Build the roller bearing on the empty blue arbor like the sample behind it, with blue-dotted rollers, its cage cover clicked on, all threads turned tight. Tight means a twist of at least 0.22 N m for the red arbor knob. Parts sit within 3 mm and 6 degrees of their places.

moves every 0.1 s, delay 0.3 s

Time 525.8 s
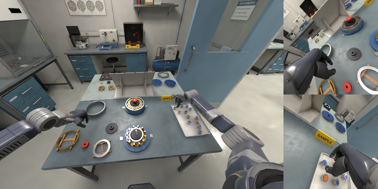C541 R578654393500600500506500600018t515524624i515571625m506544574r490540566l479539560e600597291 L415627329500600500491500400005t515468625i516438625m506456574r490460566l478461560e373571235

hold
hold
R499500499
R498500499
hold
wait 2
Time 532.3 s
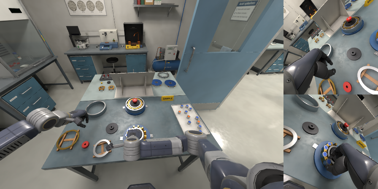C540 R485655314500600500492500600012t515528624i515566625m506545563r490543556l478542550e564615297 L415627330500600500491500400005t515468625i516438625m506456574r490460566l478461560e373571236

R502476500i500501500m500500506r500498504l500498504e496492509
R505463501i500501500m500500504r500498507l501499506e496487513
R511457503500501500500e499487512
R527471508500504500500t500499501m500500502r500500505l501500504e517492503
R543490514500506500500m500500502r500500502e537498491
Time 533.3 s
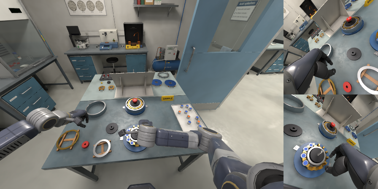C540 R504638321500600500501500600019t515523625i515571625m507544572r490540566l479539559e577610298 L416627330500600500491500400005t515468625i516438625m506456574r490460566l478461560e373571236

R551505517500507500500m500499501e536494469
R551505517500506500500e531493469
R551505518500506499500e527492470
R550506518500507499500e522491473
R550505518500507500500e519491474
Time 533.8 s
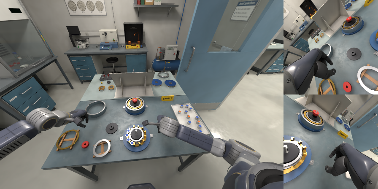C540 R534641333500600500515500599019t515523625i515571625m507543574r490540566l478539560e603607278 L415627330500600500491500400005t515468625i516438625m506456574r490460566l478461560e373571236

R550505517500507500500e516492476
R550505517501507500500e513493479
R550505518501507500500e510493482
R550505518500507500500e508493486
R550505517500507500500e507493490
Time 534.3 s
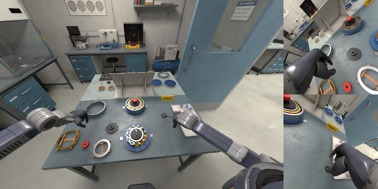C540 R561645343500600500528500596019t515523625i515571625m507543574r490540566l478539560e613603264 L415627330500600500491500400005t515468625i516438625m506456574r490460566l478461560e373571236

R550506517501507500500e505495493
R547508517501506500500e504496496
R542511515500506500500e501498499
R527516509e498502500
R512518503e497506499
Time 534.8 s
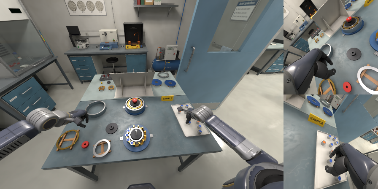C540 R586648352500600500539501592019t515523625i515571625m507543574r490540566l478539560e616600259 L415627330500600500491500400005t515468625i516438625m506456574r490460566l478461560e373571236

R503512500501501499500e497505500
Re499502501
hold
hold
hold
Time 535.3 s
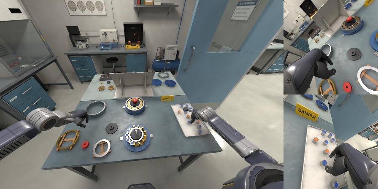C540 R596655356500600500543500590019t515523625i515571625m507543574r490540566l478539560e615601258 L415627330500600500491500400005t515468625i516438625m506456574r490460566l478461560e373571236

hold
hold
R499499499
hold
R499500499
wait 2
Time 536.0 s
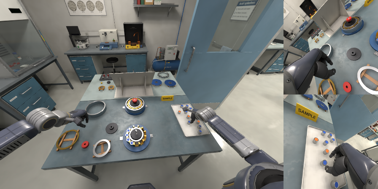C540 R596655356500600500543500590019t515523625i515571625m507543574r490540566l478539560e615601258 L415627330500600500491500400005t515468625i516438625m506456574r490460566l478461560e373571236

R498506499
R497514498t500506500i499496500
R498516498i500495500
R499514499t500506500
R500508499t500506500i500495500
R500503499t500505500i500495500
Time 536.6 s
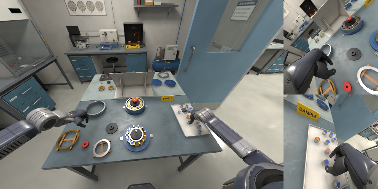C540 R595659355500600500543500590015t515526625i515569625m507543574r490540566l478539560e614604258 L415627330500600500491500400005t515468625i516438625m506456574r490460566l478461560e373571236

Rt500502499i500499499
Rt501507498i501494498m500500499r500500499l501500499
Rt501512496i502489497m500500497r500500497l501500497
R500498499t501515495i502486496
R498488499m500500497r500500497
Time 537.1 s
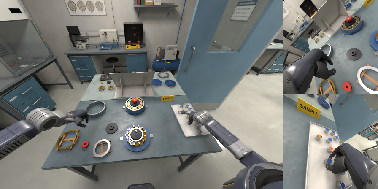C540 R595662356500600500543500590009t515530625i515566626m507543574r490540566l478539560e613605258 L415627330500600500491500400005t515468625i516438625m506456574r490460566l478461560e373571236

R494478498500499500500i502486496m500500497r500500497l501500498
R479476496500498500500m500500497l501500498e503493506
R464479495500497500500m500500497r500500497l500500498e500495511
R454485494500496500500m500500497r500500497l500500498e495501515
R450491493500495500500e492505518
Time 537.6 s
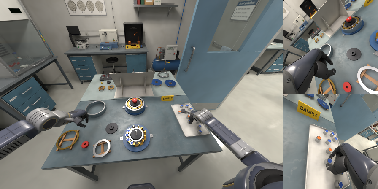C540 R593657355500600500542500591007t515532624i515565625m507543570r490540562l479539556e614603259 L415627330500600500491500400005t515468625i516438625m506456574r490460566l478461560e373571235

R449495492500495500500m500500497r500501497l500501498e489506520
R449495493500495500500e487506523
R449494493500496501500i502485496m500500497l500501498e485506526
R449494492500496501500e482506527
R449494492500495500500t502513496m500501498r500501499l500501499e479505529
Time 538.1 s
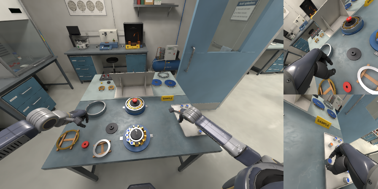C540 R567651352500600500535500594007t515532624i515565625m507544566r490540558l479540553e610605269 L415627330500600500491500400005t515468625i516438625m506456574r490460566l478461560e373571236

R449495493500495500500e476504530
R448495493500495500500e473503530
R449494493500495500500m500501500r500501499e471502530
R449494492500495501500e469501529
R450495492500496501500e466500528
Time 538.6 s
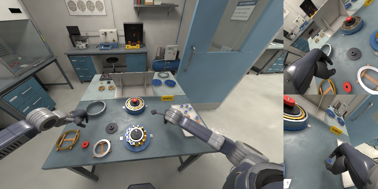C540 R538648348500600500527500596008t515531624i515565625m507544563r490542557l478541551e598608284 L415627330500600500491500400005t515468625i516438625m506456574r490460566l478461560e373571235

R450495493500496500500e463498527
R449494493500495500500e461496525
R449494492500495501500e460495523
R450495492500495501500e459495519
R452497493501495500500e459495515
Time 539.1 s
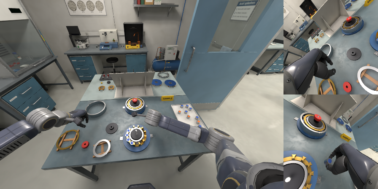C540 R513646345500600500519500598008t515531624i515565625m507545563r490542556l478541551e583608297 L415627330500600500491500400005t515468625i516438625m506456574r490460566l478461560e373571235

R457501494501496500500e463495511
R473510495e477500504
R489515497500499501500
R498511498
hold
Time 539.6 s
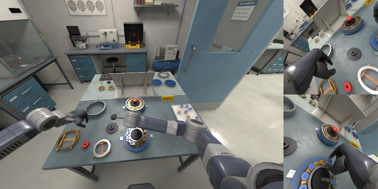C540 R486645342500600500510500599008t515531624i515565625m507545563r490542556l478541551e561605306 L415627330500600500491500400005t515468625i516438625m506456574r490460566l478461560e373571235

hold
hold
R501504499
R501510499t501510498i502489497
R501512499t500503499i500496499
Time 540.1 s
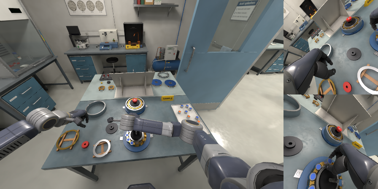C540 R483649341500600500510500600008t515531624i515565625m507545563r490542556l478541551e559606306 L416627330500600500491500400005t515468625i516438625m506456574r490460566l478461560e373571235

R501511499t500499500i500501500
R501507499t500498500i500502500
Rt500497500i500504500
Rt500495500i500504500r500500501
R502497499t500495500m500499505r500498503l500499504
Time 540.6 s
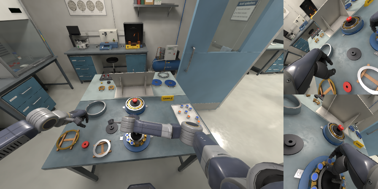C540 R483655341500600500510500600011t515529624i515566626m507545563r490542556l478541551e559608304 L415627330500600500491500400005t515468625i516438625m506456574r490460566l478461560e373571235

R506489501m500498507r500498506l500499503
R513481504500501500500t500498500m500498507r500499504l501498506
R529485509500502500500m499500506r500500503e523494501
R544494514500502500500m499500502r500500502l501499504e536497494
R552498517500502500500m500500502r500500502e541500488
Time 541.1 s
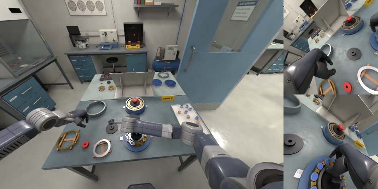C540 R484652342500600500510500600017t515524624i515570626m507543568r490540560l478540554e561607304 L416627330500600500491500400005t515468625i516438625m506456574r490460566l478461560e373571235

R553499517500503500500m500500502r500500502l500500502e539500485
R553500517500503500500r500500502e537499483
R552500517500503500500r500500502e535498482
R552500517500503499500r500500502e532497482
R552499517500503499500e529497481
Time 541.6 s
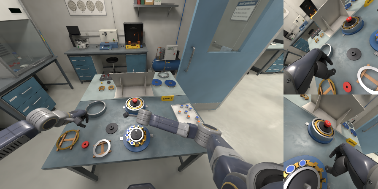C540 R508649350499600500515500599018t515524624i515570626m506543573r490541564l479539559e582607298 L415627330500600500491500400005t515468625i516438625m506456574r490460566l478461560e373571235

R552499518500503500500m500500501e527495481
R553499518500503500500e525494482
R553500517500503500500e522494483
R552500517501503500500e519494484
R552499518501503500500e516493487
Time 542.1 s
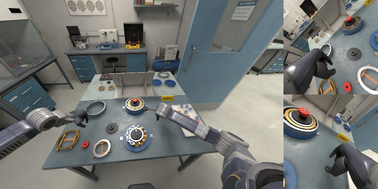C540 R537649360500600500520500598018t515524624i515570626m506543574r490540566l479539560e598605287 L415627330500600500491500400005t515468625i516438625m506456574r490460566l478461560e373571235

R552499517500503500500e514492489
R552499517500503500500e512492491
R552499517e510492494
R551499517500503500500e508492496
R551500517e506491500
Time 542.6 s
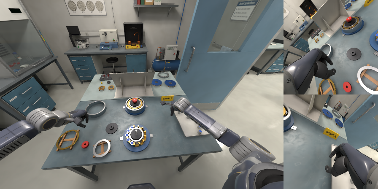C540 R562649369500600500525500597018t515524624i515570626m506543574r490540566l479539560e605602281 L415627330500600500491500400005t515468625i516438625m506456574r490460566l478461560e373571235

R549502516501503499500e504492501
R545505515501503499500e501494503
R530512509e498499504
R514517504
R503512500
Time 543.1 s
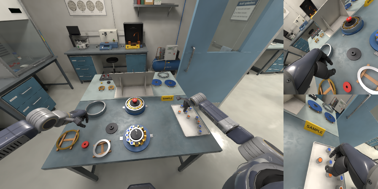C540 R590650379500600500529500596018t515524624i515570626m506543574r490540566l479539560e610597279 L415627330500600500491500400005t515468625i516438625m506456574r490460566l478461560e373571235

hold
hold
hold
R499507498500501500500
R497515498t500504500i500495500
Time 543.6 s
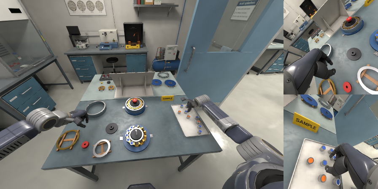C540 R599655382500600500531500595018t515524624i515570626m506543574r490540566l479539560e609598280 L415627330500600500491500400005t515468625i516438625m506456574r490460566l478461560e373571235

R497517498t500505500i500494500
R498514499t500505500i500494500
R500508499t500505500i500494500
R500502499t500504500i500494500
Rt500503499i500496499
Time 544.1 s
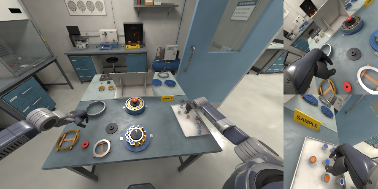C540 R598661382500600500531500595012t515527624i515566626m506543574r490540566l479539560e607601280 L415627330500600500491500400005t515468625i516438625m506456574r490460566l478461560e373571235

Rt501508498i501491497m500500498r500500498l500500498
Rt501513496i502486495m500500497r500500497l501500497
R500498499t501514496
R499488498t501516495i502485495m500500497r500500497l501501497
R496477497500499501500t501515496m500500497r500500497
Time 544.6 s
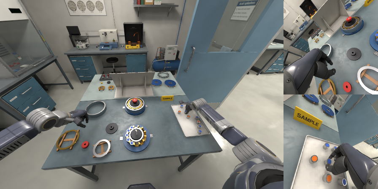C540 R598663382500600500531500595010t515529624i515563626m506543574r490540566l479539559e606601280 L415627330500600500491500400005t515468625i516438625m506456574r490460566l478461560e373571235

R485473489500496501500m500500497l500500498e509492494
R472475480500493500500m500500497r500500497l500500498e510495489
R462484474500491500500e507502486
R457492471500489500500m500500497r500500497l500501498e503506486
R456495470500489500500e501507488
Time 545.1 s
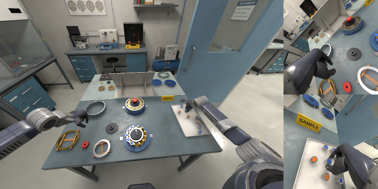C540 R593654378500600500527500596009t515529624i515563625m506544569r491540561l479540555e610599276 L415627329500600500491500400005t515468625i516438625m506456574r490460566l478461560e373571235

R456495471500489500500m500500497r499501498l500501498e500507490
R456496470500489500500e499506493
R456496470500489500500e498505496
R456496470499489501500m500501498r500501499l500501499e498505498
R456496471499488501500e496505501
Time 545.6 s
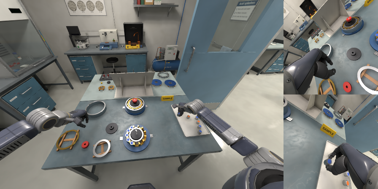C540 R570650363500600501508499600009t515529624i515563625m507544565r490541557l479541552e611602270 L415627330500600500491500400005t515468625i516438625m506456574r490460566l478461560e373571235

R457495471500489500500e495504504
R456495470500489500500r500502499e494504506
R456495470500489500500e492505509
R457496470499489500500e490505512
R456496470499489500500e488506515
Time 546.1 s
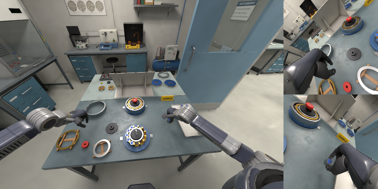C540 R548648349500600500489500599009t515529624i515563625m507545563r490542556l478542551e610605269 L415627330500600500491500400005t515468625i516438625m506456574r490460566l478461560e373571236

R456495471500489501500e486506517
R457495471500489501500e484506518
R457496470500489500500e480506520
R456496470500488500500
R457496471500489500500
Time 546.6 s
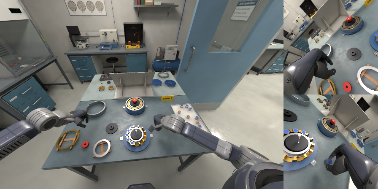C540 R522645332500600500466500594009t515529624i515563625m507545563r490543556l478542551e602608278 L415627330500600500491500400005t515468625i516438625m506456574r490460566l478461560e373571236

R459498472500490500500
R463502474500490501500e473505517
R476510482500493501500
R489516491
R498512497
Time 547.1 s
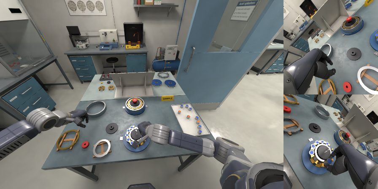C540 R498644316500600500448500585009t515529624i515563625m507545563r490543556l478542551e587613289 L415627330500600500491500400005t515468625i516438625m506456574r490460566l478461560e373571236

hold
hold
hold
hold
hold
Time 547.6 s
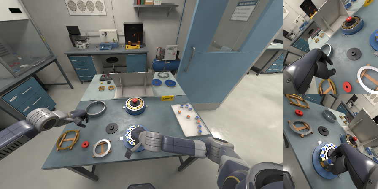C540 R493649313500600500444500583009t515529624i515563625m507545563r490543556l478542551e586614288 L415627330500600500491500400005t515468625i516438625m506456574r490460566l478461560e373571236

hold
R502499499
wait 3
R500505500
R500510501t501511497i502489497
R501512500t500504499i500496499
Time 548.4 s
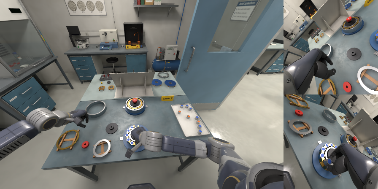C540 R493649313499600500444500583009t515529624i515563625m507545563r490543556l478542551e586614288 L415627330500600500491500400005t515468625i516438625m506456574r490460566l478461560e373571236

R501511499t500499500i500501500
R501507499t500498500i500502500
Rt500497500i500503500
Rt500496500i500504500
R501498499t500496500i500506500m500501503r500498504l501498502
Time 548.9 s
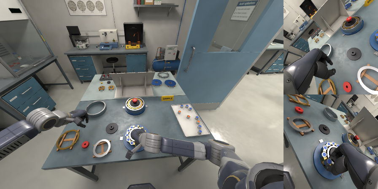C540 R493655313500600500444500583012t515528624i515565626m507545563r490543556l478542551e587616286 L415627330500600500491500400005t515468625i516438625m506456574r490460566l478461560e373571236

R501490499i500504500m500498507l500499503
R500480499m500499509r500498507l501498506
R500471499m500499508r500500504l500499504e495491514
R501466499m500500502r500500502
R501471499m499500502r500500502l500500502
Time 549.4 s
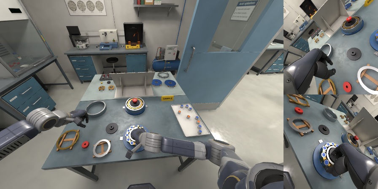C540 R493652313499600500444500583018t515524624i515570626m507544567r490541559l478541553e587615286 L415627330500600500491500400005t515468625i516438625m506456574r490460566l478461560e373571236

R501479499m499500502
R501489499
R501496499r500500502l500500502
hold
hold
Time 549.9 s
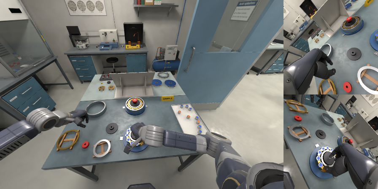C540 R493638313499600500444500583019t515523624i515571626m506543574r490541564l478540558e584611293 L415627330500600500491500400005t515468625i516438625m506456574r490460566l478461560e373571236

Rr500499501
Re496510493
Re491521484
Re488524479
Re487523478
Re485521477
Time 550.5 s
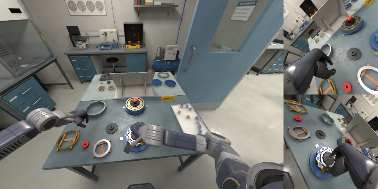C540 R493637313500600500444500583019t515523624i515571626m506543574r490540566l478540560e582615290 L415627330500600500491500400005t515468625i516438625m506456574r490460566l478461560e373571235

Re487516481
hold
hold
R512501501500499500500
R525502504500497500500
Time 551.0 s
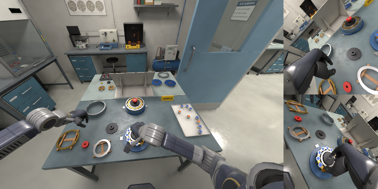C540 R493637313499600500444500583019t515523624i515571626m506543574r490540566l478540560e576625280 L415627330500600500491500400005t515468625i516438625m506456574r490460566l478461560e373571236

R537503506500496500500
R546504508500496500500
R550505509500495500500
R551505509500495500500e536488467
R552504509500495500500e534484469
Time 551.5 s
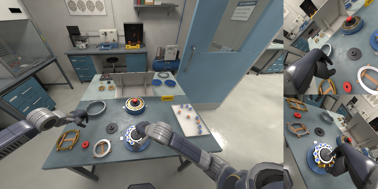C540 R505639316500600500440500580019t515523624i515571626m506543574r490540566l478540560e587625268 L415627330500600500491500400005t515468625i516438625m506456574r490460566l478461560e373571236

R552505509500495499500e529483470
R552505509500495499500
R552505510500495500500
R551504510500495500500
R550505509500495500500
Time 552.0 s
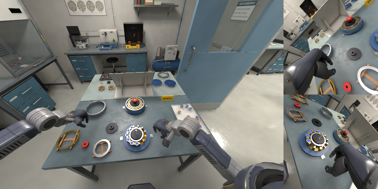C540 R530641320500600500434500575019t515523624i515571626m506543574r490540566l478540560e601619253 L415627330500600500491500400005t515468625i516438625m506456574r490460566l478461560e373571236

R551505509500495500500
R551505509500495500500
R550505509500495499500
R550505509500495499500
R550504509500495500500e509488504
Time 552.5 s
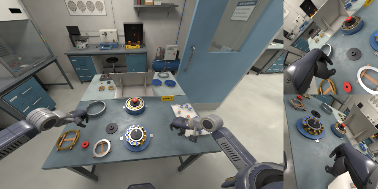C540 R557644326500600500427500568019t515523624i515571626m506543574r490540566l478540560e609611242 L415627330500600500491500400005t515468625i516438625m506456574r490460566l478461560e373571236

R550505509500495500500e509488507
R551505509500495499500e508489511
R550505509500495499500e508489514
R547507509501495500500e507489516
R541511508501496500500
